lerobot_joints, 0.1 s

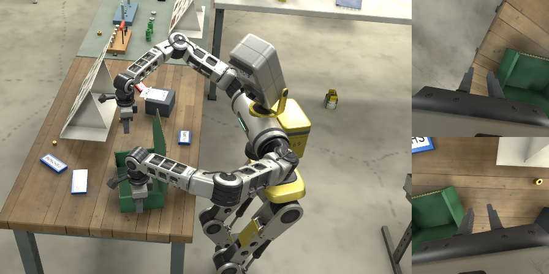R joints 120 37 -122 85 -65 80 42, 504 -223 986, 0 0 -100, -4 -100 0, 30. L joints 109 33 -107 79 -73 86 41, 520 183 984, 0 0 -100, -5 -100 0, 30. Torso joints 371. Base. Camera 671 1251 2199, -25 -72 -65, -96 26 7
{"right_j1.pos": 119.6, "right_j2.pos": 37.1, "right_j3.pos": -122.2, "right_j4.pos": 85.1, "right_j5.pos": -65.4, "right_j6.pos": 79.6, "right_j7.pos": 41.7, "right_grip.pos": 27, "left_j1.pos": 109.1, "left_j2.pos": 32.9, "left_j3.pos": -107.3, "left_j4.pos": 79.3, "left_j5.pos": -72.9, "left_j6.pos": 86.5, "left_j7.pos": 40.7, "left_grip.pos": 27, "t1.pos": 370.9, "forward.pos": 0.0, "left.pos": 0.0, "turn_left.pos": 0.0}

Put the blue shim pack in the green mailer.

{"right_j1.pos": 119.2, "right_j2.pos": 36.7, "right_j3.pos": -122.2, "right_j4.pos": 84.3, "right_j5.pos": -65.2, "right_j6.pos": 79.7, "right_j7.pos": 41.2, "right_grip.pos": 27, "left_j1.pos": 108.7, "left_j2.pos": 32.4, "left_j3.pos": -107.4, "left_j4.pos": 78.3, "left_j5.pos": -72.9, "left_j6.pos": 86.6, "left_j7.pos": 40.2, "left_grip.pos": 27, "t1.pos": 370.9, "forward.pos": 4.2, "left.pos": 0.0, "turn_left.pos": 0.0}
